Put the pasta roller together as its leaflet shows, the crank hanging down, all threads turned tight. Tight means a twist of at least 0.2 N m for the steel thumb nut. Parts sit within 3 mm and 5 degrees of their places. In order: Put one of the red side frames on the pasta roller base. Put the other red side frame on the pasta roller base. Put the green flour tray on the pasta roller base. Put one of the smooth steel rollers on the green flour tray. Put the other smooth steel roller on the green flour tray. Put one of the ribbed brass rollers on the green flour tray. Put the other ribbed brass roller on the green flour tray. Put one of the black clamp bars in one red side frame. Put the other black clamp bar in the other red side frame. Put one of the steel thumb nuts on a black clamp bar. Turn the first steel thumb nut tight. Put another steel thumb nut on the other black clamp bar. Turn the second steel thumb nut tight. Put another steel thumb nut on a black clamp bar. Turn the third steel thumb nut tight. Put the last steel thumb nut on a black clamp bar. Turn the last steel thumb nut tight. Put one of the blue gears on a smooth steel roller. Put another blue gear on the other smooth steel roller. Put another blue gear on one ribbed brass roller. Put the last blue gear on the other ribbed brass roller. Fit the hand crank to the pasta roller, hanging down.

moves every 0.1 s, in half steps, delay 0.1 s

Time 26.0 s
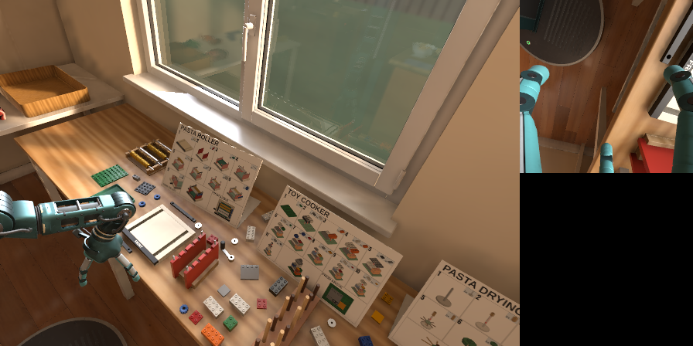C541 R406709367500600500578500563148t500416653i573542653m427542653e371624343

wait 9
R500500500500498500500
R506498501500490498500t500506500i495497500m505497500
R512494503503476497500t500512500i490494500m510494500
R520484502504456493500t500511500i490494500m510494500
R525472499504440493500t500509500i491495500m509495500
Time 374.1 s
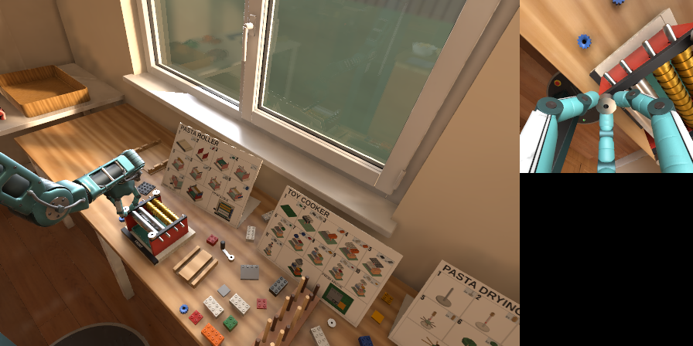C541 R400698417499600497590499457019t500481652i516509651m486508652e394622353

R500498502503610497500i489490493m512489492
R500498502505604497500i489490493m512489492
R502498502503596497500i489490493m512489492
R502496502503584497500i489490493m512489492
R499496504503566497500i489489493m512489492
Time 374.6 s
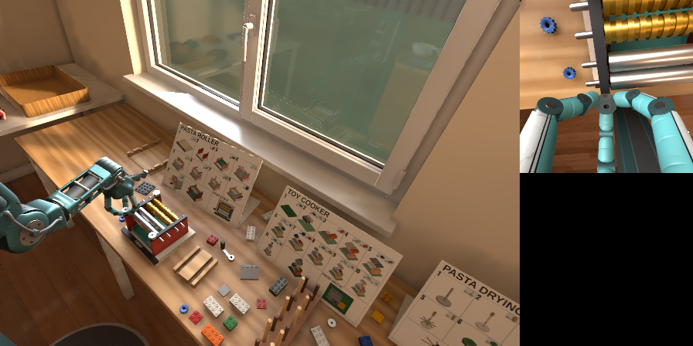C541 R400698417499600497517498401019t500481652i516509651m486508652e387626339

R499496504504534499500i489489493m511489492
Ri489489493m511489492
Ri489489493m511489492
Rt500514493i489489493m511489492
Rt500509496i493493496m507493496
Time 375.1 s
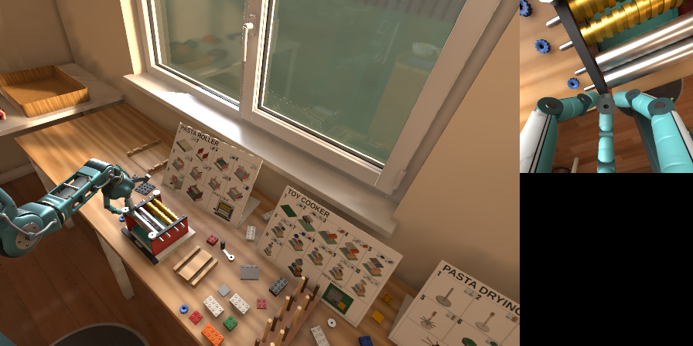C541 R400698417499600499495499400019t500481652i516509651m486508652e386627337

R502496502500500498500t500501499i499499499m501499499
R502496502502486498500t500499500i501500500m499500500
R502498502502454498500t500498500i501501500m499501500
R502498500500426500500t500498500i501501500m499501500
R502500500498408500500t500497500i501501500m499501500
R502500502500400500500t500497500i502501500m498501500
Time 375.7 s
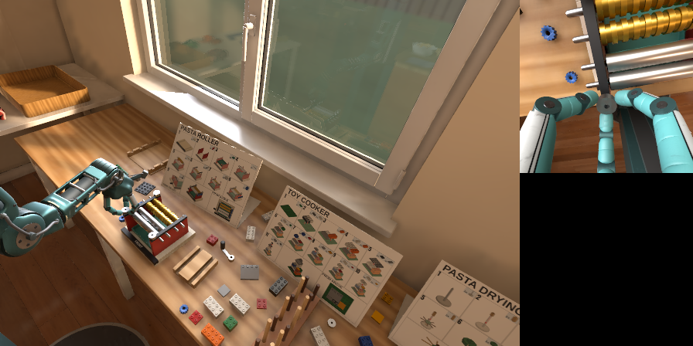C541 R400698417501600500533500406025t500479652i519511652m483510652e388626340

R502500502500392500500t500498500i501501500
R502498502500386500500m499501499
R502498502498382500500
R502500502498382500500
R502500502498382500500
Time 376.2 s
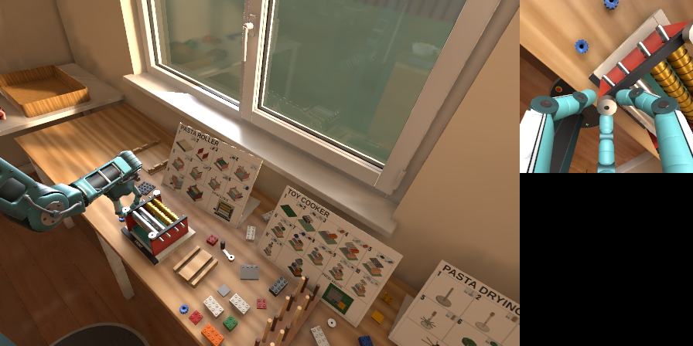C541 R400697418501600501596499471029t500476652i520511652m481511652e394622353

R500500500498382500500
R500500498496382499500
R500500498496382499500
R500498500498382500500m499500500
R498498500498382500500i501500500m498501500
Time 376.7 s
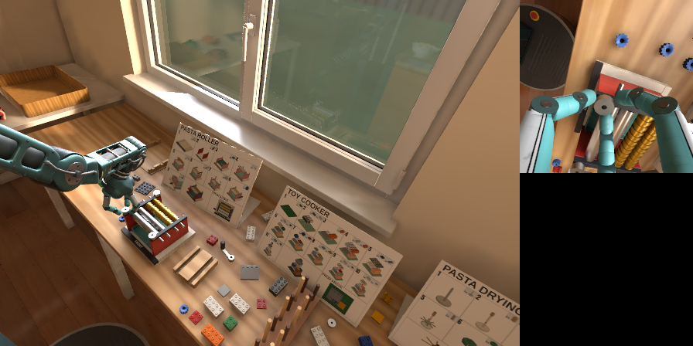C541 R401698418500600500561499579029t500476652i520511652m481511652e396610375

R498500500498382500500t500499500
R498500500500384500500i501501500
R498500500500384500500
R500500498500382498500m499500500
R500500498500382498500m499500500
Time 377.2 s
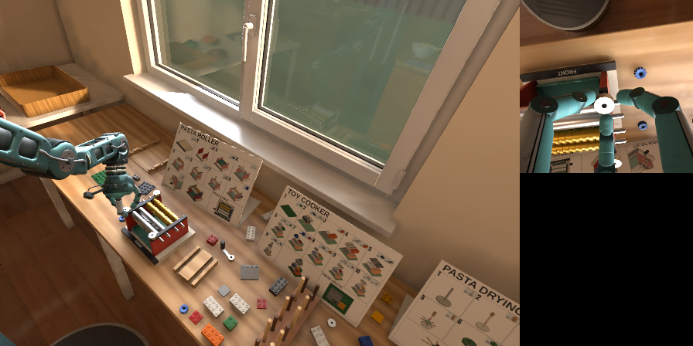C541 R400697418500600500458499591032t500475652i521512652m479512652e387613372

R500500498500384498500m500500501
R500500500500384498500
R498500498498382500500
R498500498498382500500
R500500498500384500500
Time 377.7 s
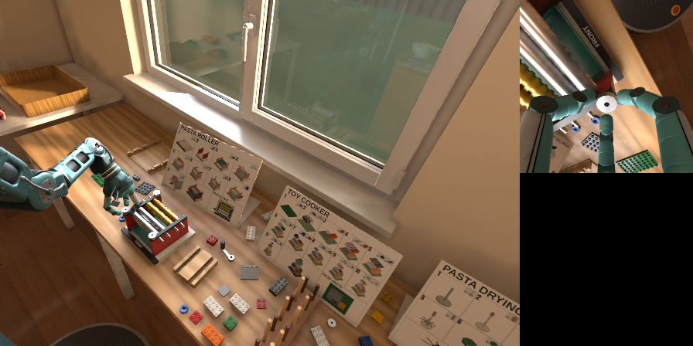C541 R400697418500600500401500515032t500475652i521512652m479512653e383621357

R500500498502386500500
R500500498502390500500
R500500498502398500500
R502500500502410500500
R502500502502424498500
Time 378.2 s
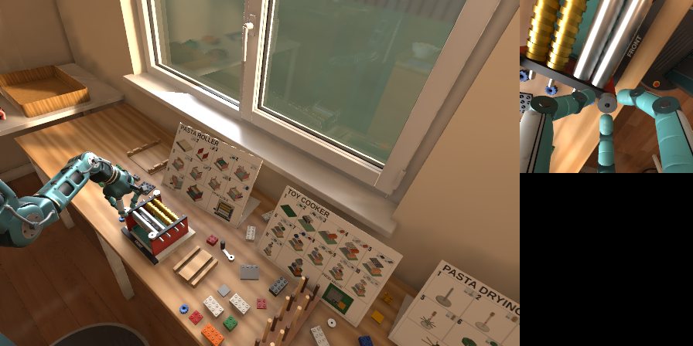C541 R400697418500600500444500417032t500475652i521512652m479512653e385626338

R502500502502456498500
R502500500500484500500
hold
R500500498
Rt500503500i498499501m503498500
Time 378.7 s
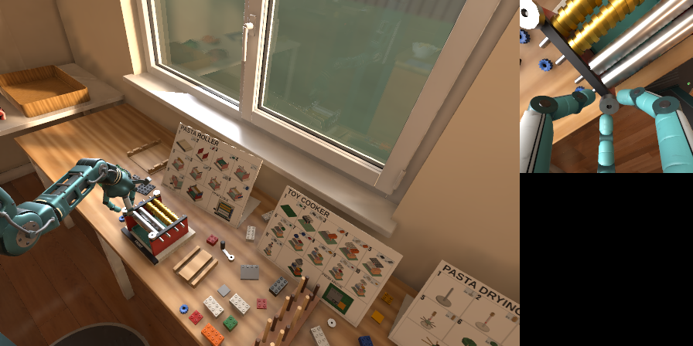C541 R400697418500600500469500405032t500475652i521512652m479512653e385626337

R499502496500502500500t500505500i497498501m505497500
R497504493498504500500i496498500
R499504496498508500500t500505500i495497500m505497500
R500502498500516500500t500502500i495497500m505497500
R498502498500538502500t500499500i499500500m503499500
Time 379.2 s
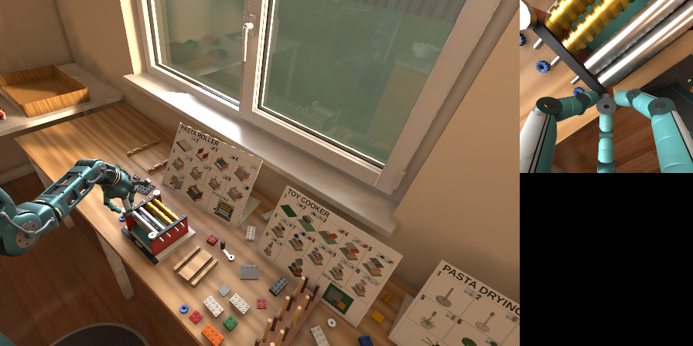C541 R400698417500600500463500407022t500480653i517510653m484509653e385626337

R498502498498562502500t500505497i494496496m507496496
R500502500498586500500t500511495i488493493m512493493
R500500502500602498500m510494494
R500500500500608498500t500512495i489493494m511494494
R500500500500610500500t500513495i487492493m512493493
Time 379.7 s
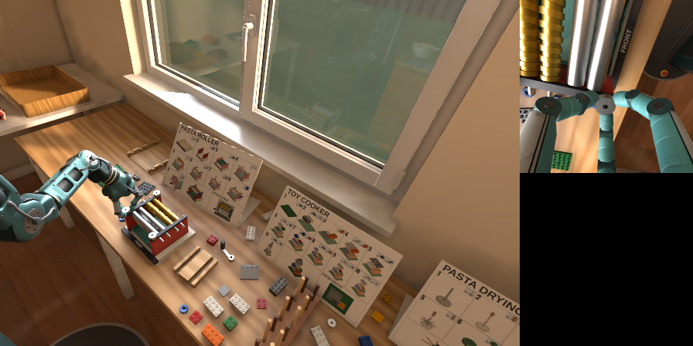C541 R400698417500600499412500453020t500480652i516509652m486508652e384625343

R500498500500612500500t500514494i486491492m514491492
R500498500500612500500i485491492m515491491
R500500500498612500500i486491492m515491491
R500498500498612500500i486491492m515490491
R498498498498612500500
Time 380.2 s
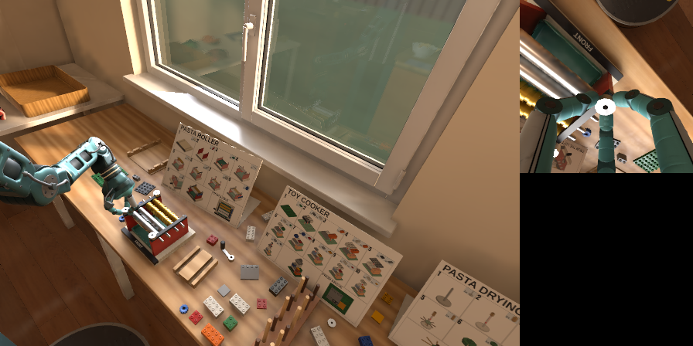C541 R400698417500600500421500561020t500480652i515509652m486508652e384617366

R498498498500612500500i486490492m515490491
R500498498500612500500i486491492m515490491
R498498498500612502500i487490492m515490491
R498498498500610502500i486490492m515490491
R498498498500610500500i487490492m515489491
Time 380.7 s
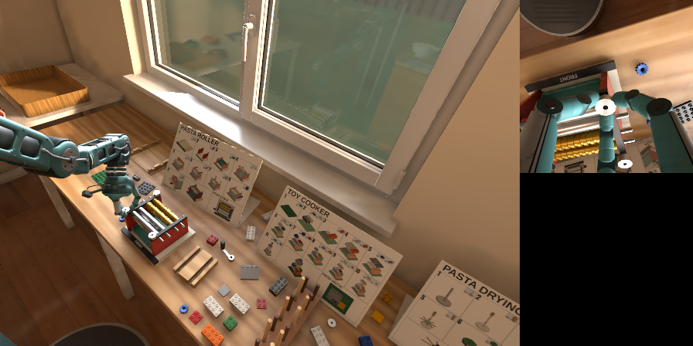C541 R400698417500600500513500599019t500481652i515509652m485509652e392609377

R498498498500610500500i487490492m515489491
R498498498502612500500i486490492m515489491
R498498498502612500500i486490492m515489491
R498498498502612500500i486490492m515489491
R498498500502612500500i486490492m515489491
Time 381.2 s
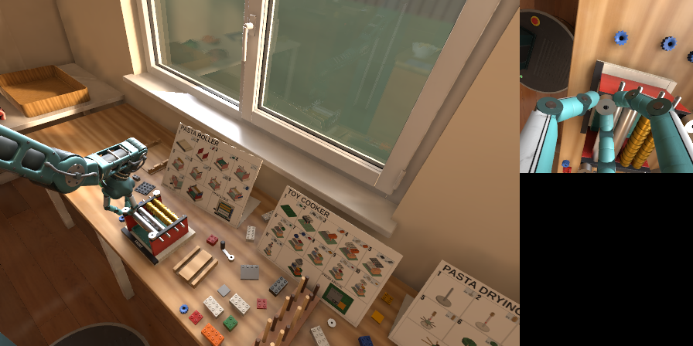C541 R401698417501600499592500539020t500481652i516509652m485509652e397616366

R498498500502612500500i486490492m515489491
R498498500502612498500i486490492m515489491
R498498500502612498500i486490492m515489491
R498498500502612498500i486490492m515489491
R498498500502612498500i486489492m514489491
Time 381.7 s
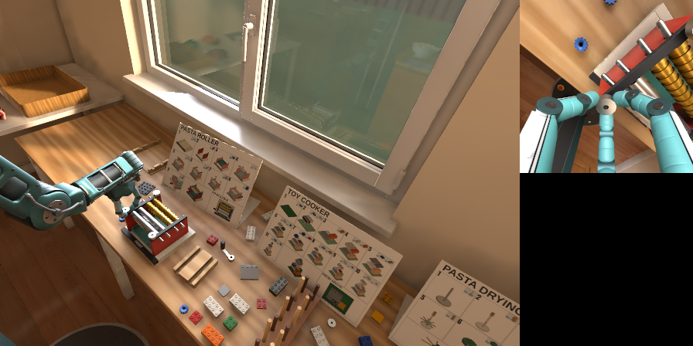C541 R400698417500600498580499440019t500481652i516509652m485508652e392624348

R498498500503606497500i486489492m514489491
R498498500503600497500i486489491m514489491
R498498500503592497500i486489491m514489491
R498498500503580497500i486489491m514489491
R500496500503552497500i486489492m514489492
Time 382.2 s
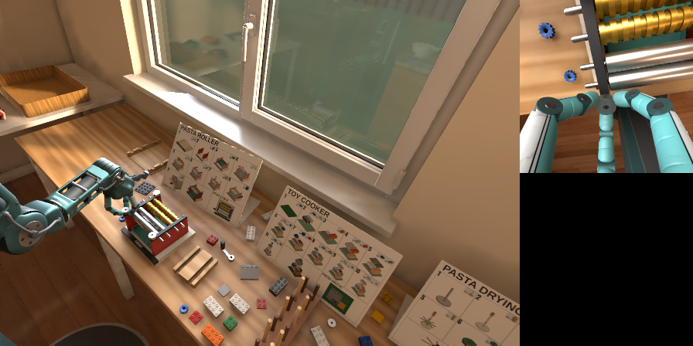C541 R400698417499600498511498401020t500481652i516509652m486508652e387626338

R500496500502522498500i486489492m513489492
Ri486489492m513489492
Ri486489492m513489492
Rt500512494i488490492m512490492
R500496500503498497500t500506498i494495497m506495497
R500496500503496495500t500499500i500500501m499500500
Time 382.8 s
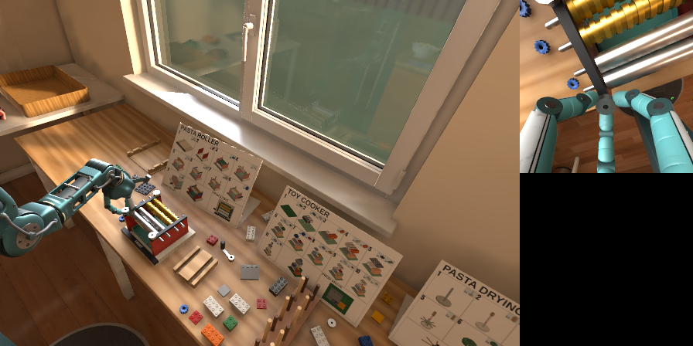C541 R400698417499600499494499400020t500480652i516509652m486508652e386627336

R500496500503472495500i501500500
R500498500500440498500t500499500i501501500m499501500
R502500502500418500500t500498500i501501499m498501500
R502498502500404500500t500496500i503502500m496502500
R501498504500396498500t500497500i503502500
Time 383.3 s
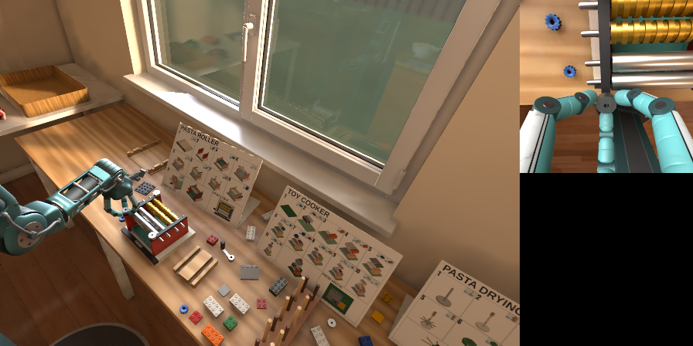C541 R400698417501600500540500408025t500477653i518511653m484509652e387626338

R501498504500388498500t500499500
R501498504498384500500m497502500
R502498502498382500500
R502498502498382500500
R502498502498384500500
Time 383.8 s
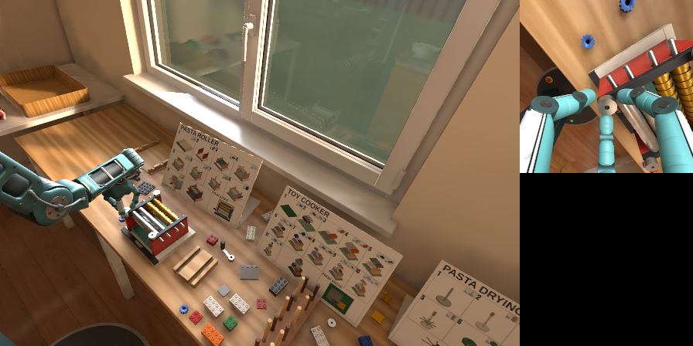C541 R400698417502600501600498501032t500476653i521512653m479512652e395620358

R500498502498384500500
R500500500496382499500
R500500500497382497500
R498498500498382498500
R498500500498384500500
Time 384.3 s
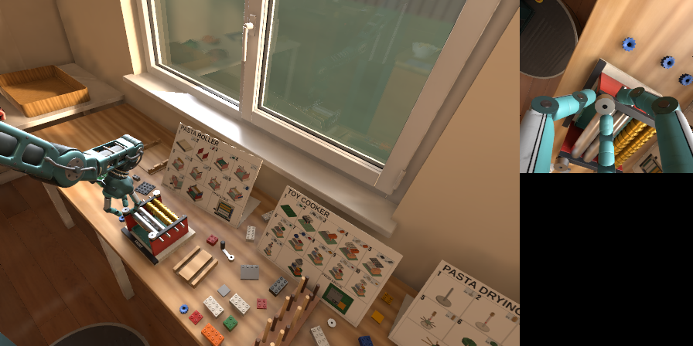C541 R400698418501600501544498590032t500476653i521512653m479512652e394611374

R498500500498384500500
R500500500498382498500
R500500500498382498500
R498500500498382498500
R498500500498384498500
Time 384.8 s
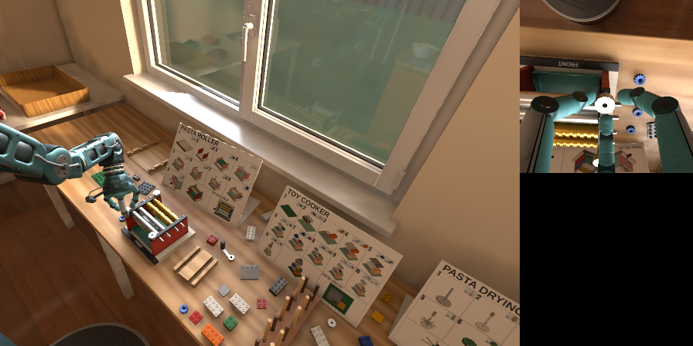C541 R400698418501600501440500580032t500476653i521512653m479512652e386615370

R500500498498384500500
R500500498498382500500
R500500498500382498500
R500500498500384498500
R500500498500386498500
